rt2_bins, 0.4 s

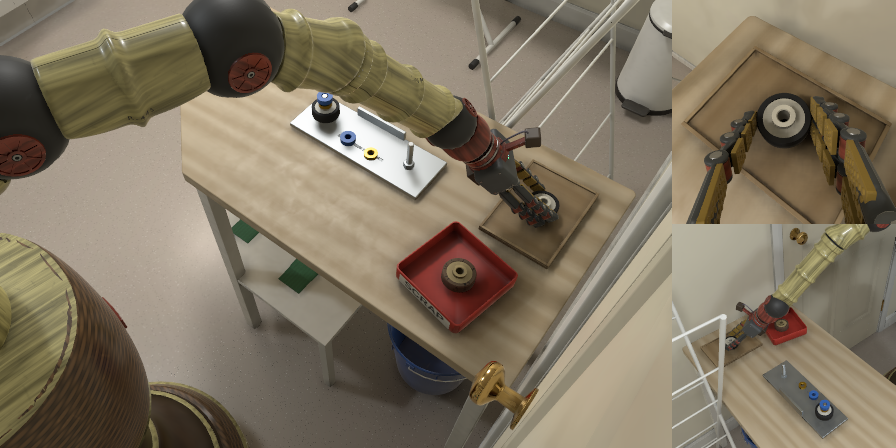R 874 -356 39, 46 -48 -74, -73 -69 0, 57. Camera 185 -571 926, 37 42 -83, 71 -70 -3

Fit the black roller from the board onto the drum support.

0 128 128 150 128 128 128 169
